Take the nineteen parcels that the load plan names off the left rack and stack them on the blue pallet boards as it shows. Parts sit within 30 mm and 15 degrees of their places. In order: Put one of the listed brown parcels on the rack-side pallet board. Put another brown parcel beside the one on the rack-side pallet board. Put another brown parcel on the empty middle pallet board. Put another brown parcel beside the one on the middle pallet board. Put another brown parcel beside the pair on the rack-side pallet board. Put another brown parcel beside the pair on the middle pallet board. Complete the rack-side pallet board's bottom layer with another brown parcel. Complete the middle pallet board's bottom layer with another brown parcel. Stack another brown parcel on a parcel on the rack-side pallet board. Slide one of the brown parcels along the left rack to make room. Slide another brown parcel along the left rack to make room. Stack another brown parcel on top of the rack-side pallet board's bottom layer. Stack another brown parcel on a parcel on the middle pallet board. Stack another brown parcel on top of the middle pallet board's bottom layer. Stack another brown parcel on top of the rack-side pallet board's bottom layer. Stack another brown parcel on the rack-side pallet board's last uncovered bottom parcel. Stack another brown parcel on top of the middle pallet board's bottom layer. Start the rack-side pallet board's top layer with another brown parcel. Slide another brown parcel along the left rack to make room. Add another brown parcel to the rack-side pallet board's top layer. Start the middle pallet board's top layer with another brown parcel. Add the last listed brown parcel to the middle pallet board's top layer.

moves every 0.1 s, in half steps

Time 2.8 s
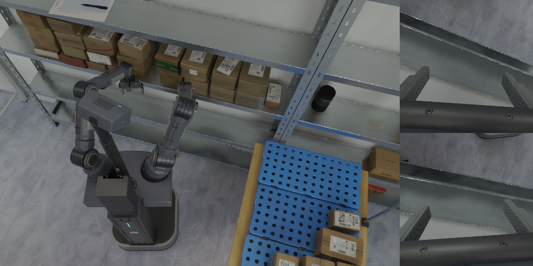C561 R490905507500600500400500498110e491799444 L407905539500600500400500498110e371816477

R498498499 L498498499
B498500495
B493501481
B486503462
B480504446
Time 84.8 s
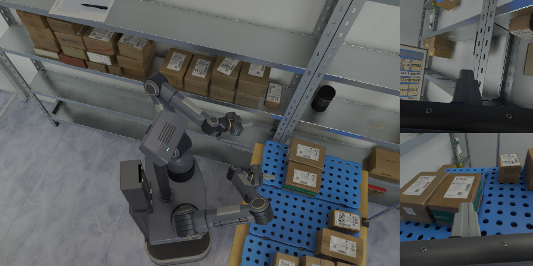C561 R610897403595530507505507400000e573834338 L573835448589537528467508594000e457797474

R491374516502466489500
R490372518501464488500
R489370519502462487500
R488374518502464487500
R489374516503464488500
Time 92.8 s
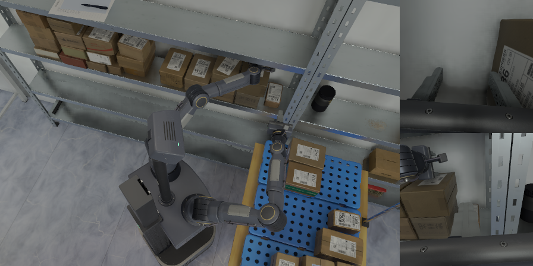C561 R608828461518509598598502482000e580816327 L591826559526521594495598480069e505811469

L497498501
hold
hold
hold
hold
L497508498
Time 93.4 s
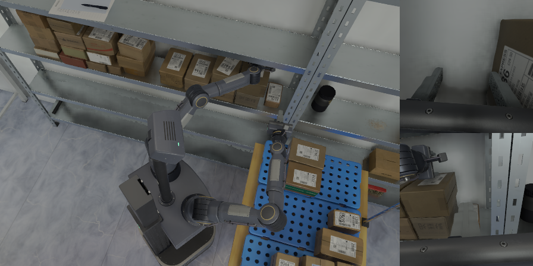C561 R608829461518510598598502482000e580816327 L591826559526522594494598479070e505811469

L496514495
L491516482
L488516465
L486516449
L488516446
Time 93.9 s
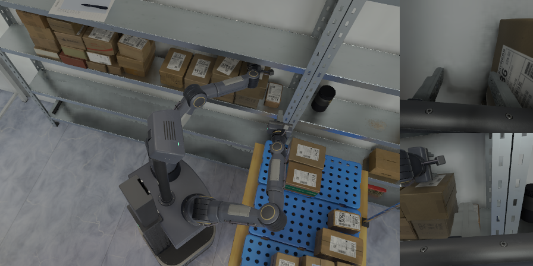C561 R608829461518510598598502482000e580816327 L589826555526519595495598482068e502807466

L488516446
L490516444
L490516444
L490512447
L493496461
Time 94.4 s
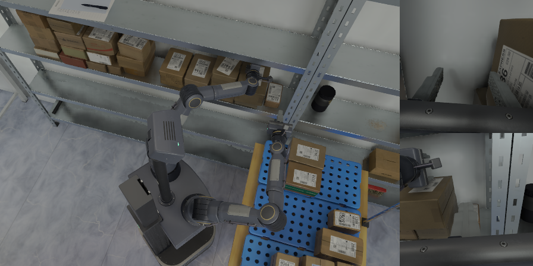C561 R608829461518510598598502482000e580816327 L586826543526519595495598482068e498802461

L499482477
L500480490
L497486498
hold
hold
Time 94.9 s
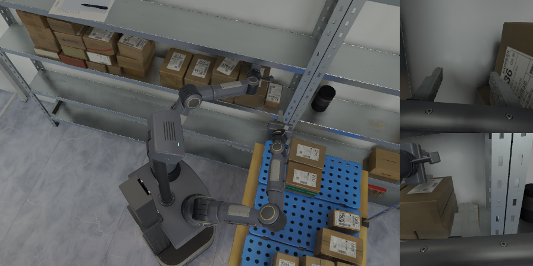C561 R608828461518510598598502482000e580816327 L586824541526522594494598479070e497801461

R498502503 L484498477503504509460
R499506509501498498500 L470498452507508522460
R500510514503498499500 L451498420511514534460
R502512518504496498500 L441500402514518543500
R502516518504496498500 L435498390515520549460
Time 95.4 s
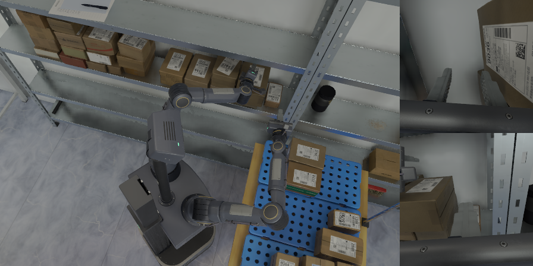C561 R609831464516507598599501484000e584820329 L576824524531521593467594490036e485792456

R501516520504496498500 L435498390514520551460
R503516521504498501500 L433500389515520552470
R501514523504498501500 L434502392515520552500
R497516522504496498500 L437508404515520552500
R489518526505494496500 L442518422516522555500
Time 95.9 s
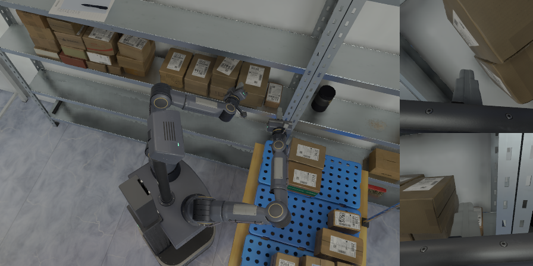C561 R609836470513504599599500487000e590829334 L560825497538524589429569512000e466785450

R475520534507494497500 L453538456518524558500
R462522542508494498500 L461554490519524561500
R454522546508492498500 L466564508518524563500
R454522546508492496500 L466564511517524560500
R461518536507494497500 L470554508515520552500
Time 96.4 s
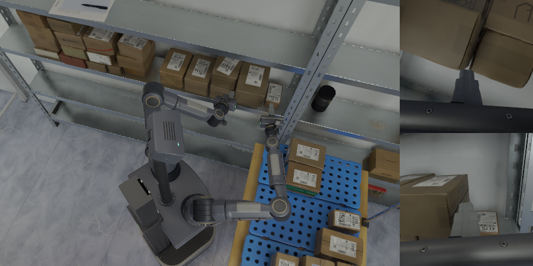C561 R600842481506497600600499494000e596843343 L551839495542531585410520538000e457785451

R469512525506494499500 L477538506511514537500
R482506512 L487520501505508521500
hold
hold
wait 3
R499498497 L500498500
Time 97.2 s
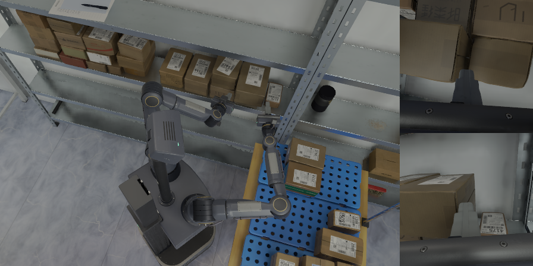C561 R597843484504495600600499496000e598848347 L549843496543533584410507543000e456785451

hold
hold
hold
R504500515 L504500512500498500500
R512500532501498498500 L511500530
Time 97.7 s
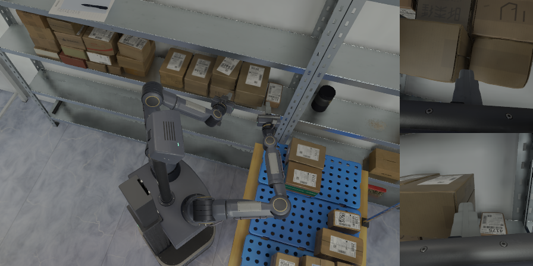C561 R597843484504495600600499496000e598848348 L549843496542533584410507543000e457785451

R515500552 L515500549
R514498561 L514498558
R512496564 L509498554
R513498562 L506498548
R513498562 L506498533
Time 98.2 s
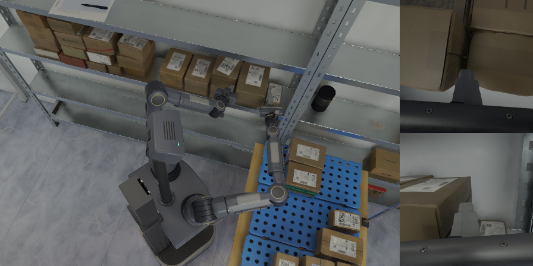C561 R602843500503495600600498497000e597850363 L553843510542534584409507542000e460786453

R511498561 L506498523
R500498546 L509498511
R487498530 L517498504
R477498513 L524498497
R471498507 L528498495
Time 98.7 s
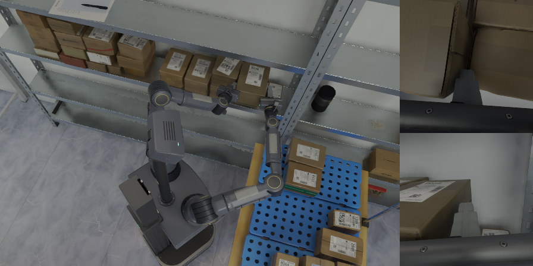C561 R602843510503495600600498497000e594850373 L557843513541534585409507542000e464786454

R469498506 L528498495
R461498504 L534498492
R455498506
hold
hold
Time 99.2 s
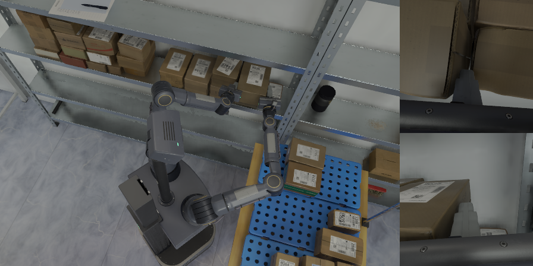C561 R603843510509495599600499491000e594849374 L558843514538534586408505539000e467787454

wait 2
R452492506 L527492489
R452486503 L527486485
R451478491 L527478475
R448472474 L525472456
R446472448 L523472431
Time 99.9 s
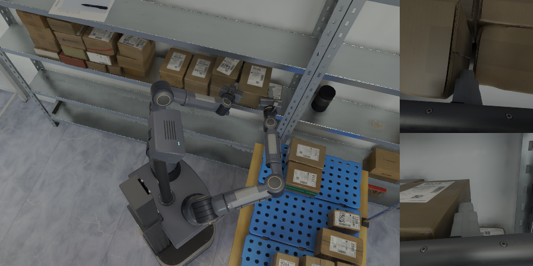C561 R603841508510496599600499490000e594846370 L559841511538535585408506539000e466786453

R448478428 L522478411
R446482417 L521484398
R441484416 L517486398
R437484430 L514486413
R435486450 L512486433
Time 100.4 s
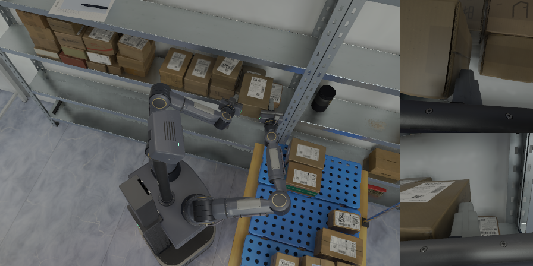C561 R601839485509496599600500490000e597843350 L557839489538535586408505539000e464785449

R440486478 L517488461
L521490480
hold
R447490507
hold
B499499500
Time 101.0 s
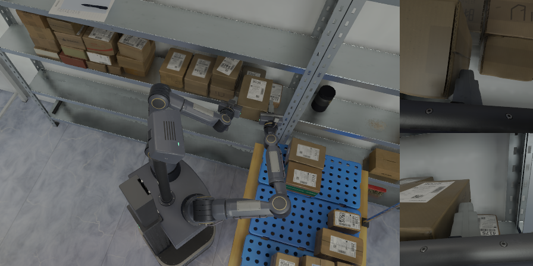C561 R600839483509496599600499490000e596843346 L556839487538535586408505539000e464785449

B492494500
B480485500
B469477500
B465473500
B471477500
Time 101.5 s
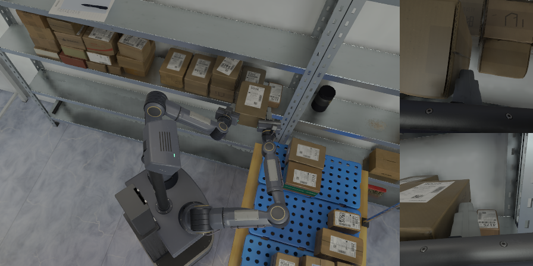C561 R596839470510496599600499490000e593842333 L552839473538535586408505539000e460785436

B484487500
L529496500
hold
hold
hold
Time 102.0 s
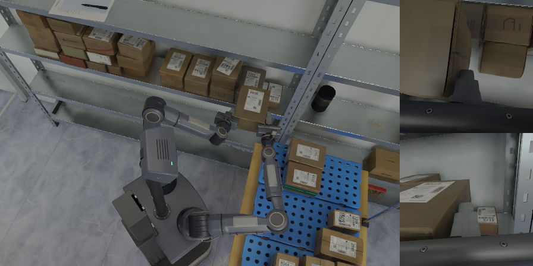C561 R596840466509496599600499491000e592843329 L552840470538535586408505539000e459785431

hold
hold
hold
hold
B502500493
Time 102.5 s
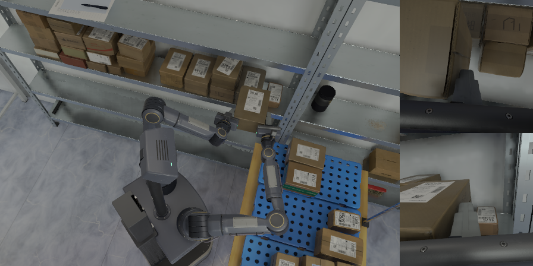C561 R596839465509496599600499491000e591843328 L551839469538535586408505539000e459785431

B505499478
B510497459
B513496445
B515495438
B515496438
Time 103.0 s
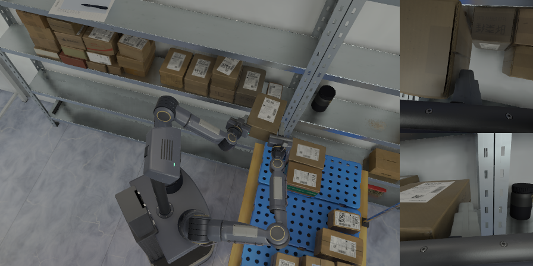C561 R615839447524496597597499476000e590843312 L571839457550535579415506552000e474785433

B512497449
B509498463
B504498483
hold
hold
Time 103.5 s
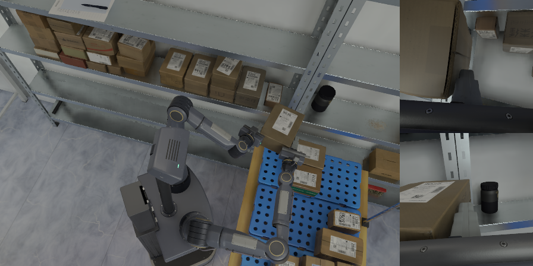C561 R627839431534496594594499465000e588843300 L585839446559535573421505561000e486785433

hold
hold
hold
hold
hold
R456498504502492497500 L526498476502514494500
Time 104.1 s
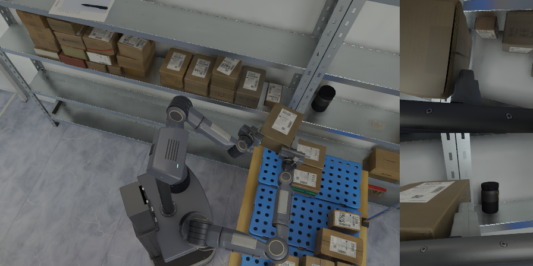C561 R627839432534496594594499466000e588843300 L585839447558535573421505561000e486785433

R463508487502500497500 L533510469502522494500
R470522465502510497500 L544524457501532496500
R473532450502516497500 L552534449499538494500
R478536444502520497500 L557538442499540494500
R477538445502520497500 L558538440501542496500
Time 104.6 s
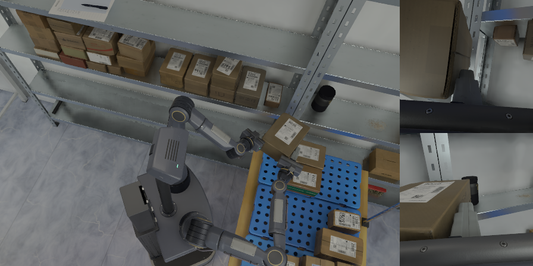C561 R630848418552496585585499448000e586848291 L592848441572535560434506575000e489785433

R478538446502520497500 L557538437501542496500
R478538446502522497500 L558540433499542494500
R479536449502520497500e493536475 L557536430499542494500
R479538449502522497500 L557538427499544494500
R479538449502522497500 L556538425499544494500
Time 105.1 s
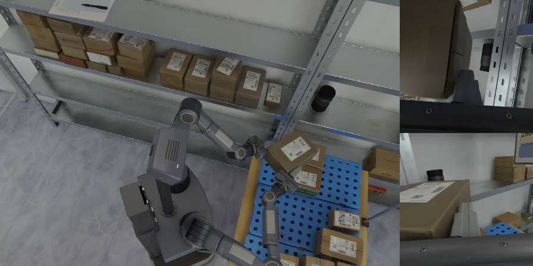C561 R633860398574496567567499426000e583857281 L603860431586535537458506591000e498788433

R481538450502522497500 L556538422498544496500
R481538453502522497500 L555538419498544496500
R483536457502522497500 L554536418498542496500
R483538457502522494500 L553538415498544496500
R485538458502522494500 L553538412498544496500
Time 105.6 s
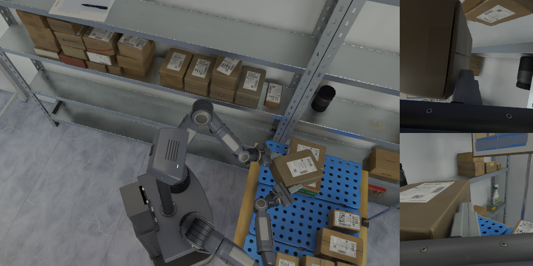C561 R635872379590496542542499409000e581867277 L615872419593535511487506599000e512795436

R484538460501522496500 L549538410498544496500
R486536461501522496500 L548536409498544496500
R487538459501524496500 L546538405498544496500
R488538460501524496500 L545538402497544498500
R490538462501524496500 L545538400497546498500
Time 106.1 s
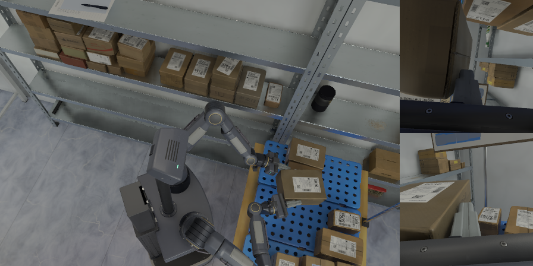C561 R635885362599496515515499401000e579879276 L628885406592535483516506599000e526808443

R492536466501522496500 L539536403497544498500
R492542473501520496500 L534542407497540498500
R494548484501514496500 L525548418497534498500
R496556502501504496500 L511558435497526498500
R498564518499496494500 L500564451
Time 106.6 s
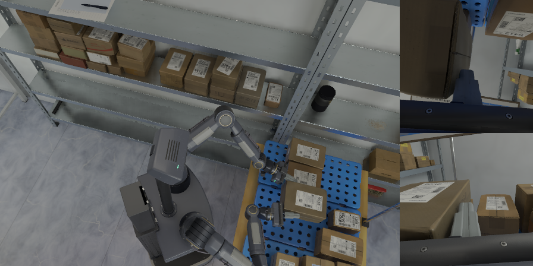C561 R635899350600496493493499400000e577890277 L638899394586535463537506593000e538827451

R498568528 L493570461
R500572529 L492572463
R500570529 L492570463
R500570529 L493570461
R502558528 L496560463
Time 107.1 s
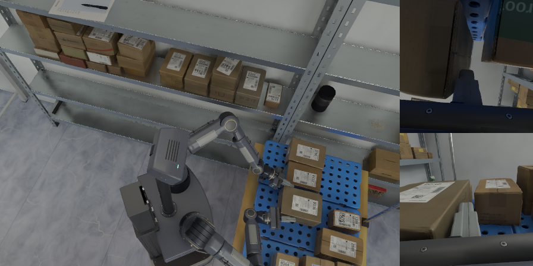C561 R636919350600495492492499400000e575900280 L639919395586534463538506592000e544844453

R507548529 L499550463
R505532528 L499534463
R501522527 L494524462
R498510528499492497500 L490510462
R495504528 L490504462
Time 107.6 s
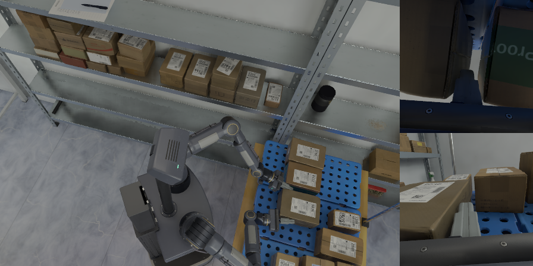C561 R638929351600496492492499400000e573905282 L641929395586534462538506592000e547854453

hold
L488498460
hold
hold
R498500528 L489500459
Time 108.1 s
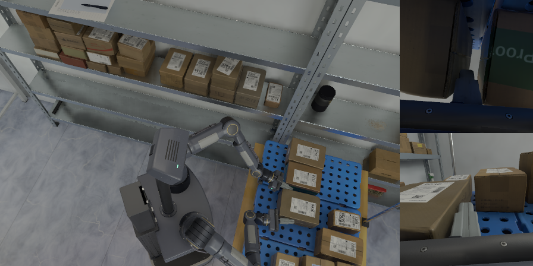C561 R638929351600494492492499400000e573906282 L641929395586533462538506592000e547855453

R498504528 L489504459
L489506459
hold
hold
R496502517 L492504470
R497500505 L495502482
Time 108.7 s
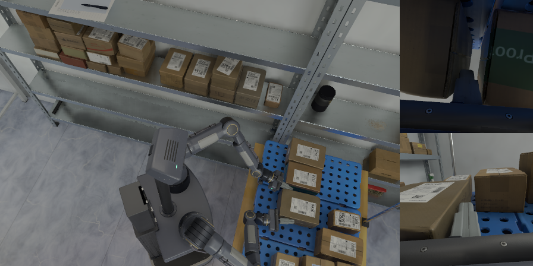C561 R638929351600494492492499400000e573906282 L641930395586533462538506592000e547856453

R495496494 L499500494
R494494484 L497498505
R495494482 L477494513
L454486517
L439484514
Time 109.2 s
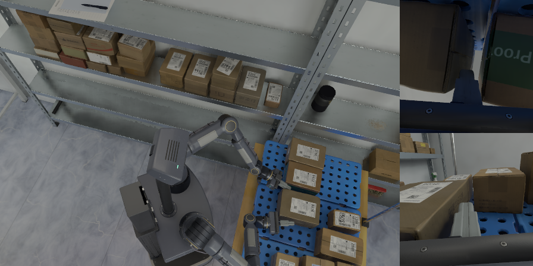C561 R637929348600494496496499400000e572903279 L637929397585533458542507590000e544855459

L438486513e477474530
L436488512e477478530
R499498502 L439486514
R501496513 L448484513
R503494524 L457480509
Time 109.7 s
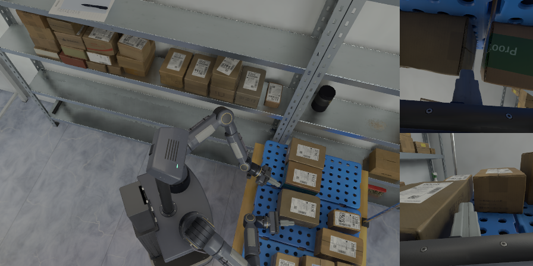C561 R637929349600494496496499400000e572903279 L622926400584533458542507590000e538848465

R505494532 L461478507
R505494532 L463478508
R504494537 L464478510
R503494534 L466480508
R499494519 L477488506
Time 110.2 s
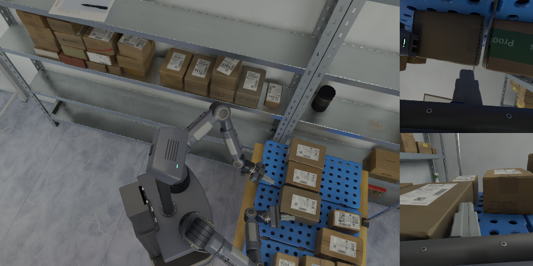C561 R639928356600495495495499400000e575905286 L613920402584533458542507590000e533841468

R488496504 L489494502
R453492504 L493498500
R421488513 L490498500
R400486521 L489498502
R402484523500500500500e499524523 L491498503
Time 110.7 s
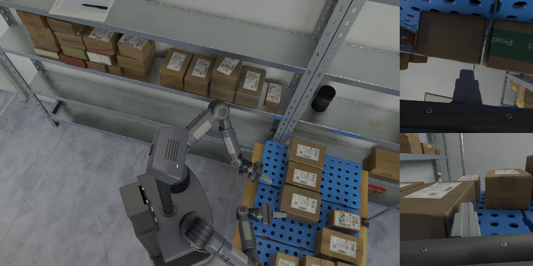C561 R625926359600495496496499400000e574908287 L610920403584533458542507590000e532840469

R410480521499496504500 L491492503
R420474518500494510500 L488486504501498498500
R434464511503488521500 L486476503501496498500
R448456508504484529500 L486470503
R459452503503482531500 L488464504500496500500
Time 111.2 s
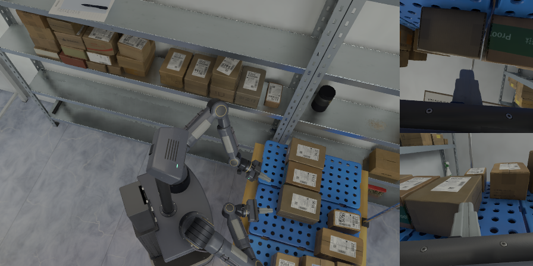C561 R607919363600509504504501400000e574909287 L608916404585533460541506591000e530836469

R458452505505480532500 L488464504501496498500
R455452506505480532500 L486462503501496498500
R458454505504480529500 L486466503501496498500
R471470504502486518500 L491478503
hold
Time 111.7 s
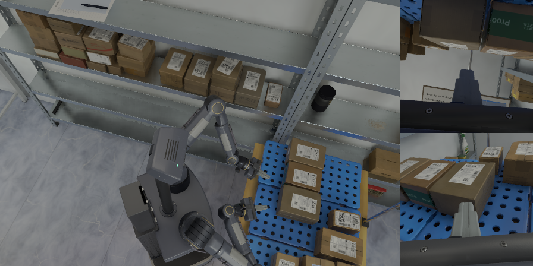C561 R597908364593532520519506402000e574905282 L605908404587533463538505592000e527828468

L499498502
hold
L496494502500498500500
L489478512500492500500
L482456526500484500500
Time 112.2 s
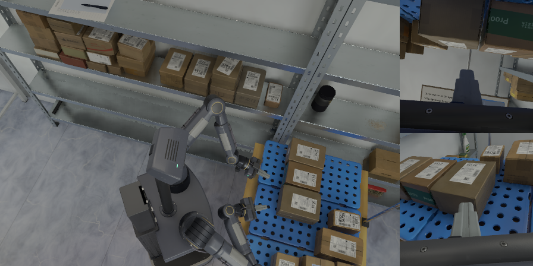C561 R597908364592533521520507402000e574905282 L605906406588533465536506593000e525826467

R497498501 L472428544499474502500
L465408558499466502500
L461398563499462502500
L459396564499460502500
L459398564499460502500
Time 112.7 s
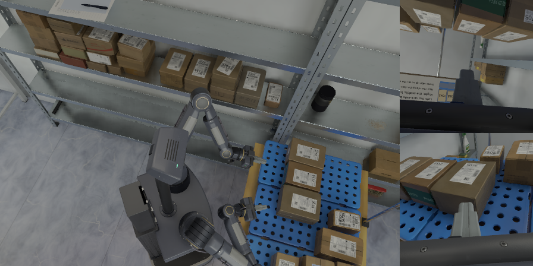C561 R597908365592533521520507402000e574905283 L597886418593534487511507599000e506802459

L458398565500460500500
L456396567499460502500
L458400565499462502500
L456396567499460502500
L455396566499460502500
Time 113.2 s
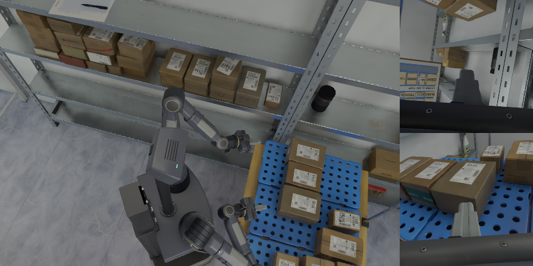C561 R597908365592533521520507402000e574905283 L587861435592535520476507597000e476787446

L454398563499462502500
L455404562499462502500
L462420552499468502500
L471440538499476502500
L483470522499486502500
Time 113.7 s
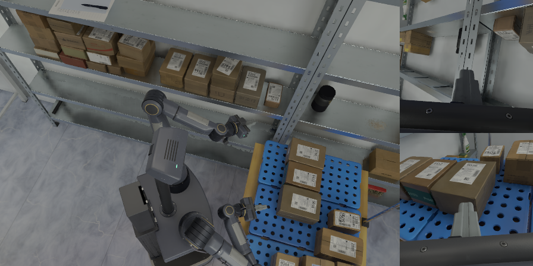C561 R597908365592533521520507402000e574905283 L576836451580537547447508584000e458787442

L492488509
hold
hold
hold
R499498502
R502494508501498498500e511488502
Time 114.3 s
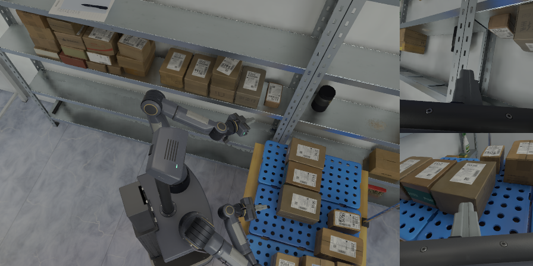C561 R597908365592533521520507402000e574905283 L575835452579537549444508583000e458787442

R506492516501494496500e516474501
R509488526500490493500e524462500
R513486533501486491500e525452503
R517482543502482489500e528440505
R519478550502480489500e532428507
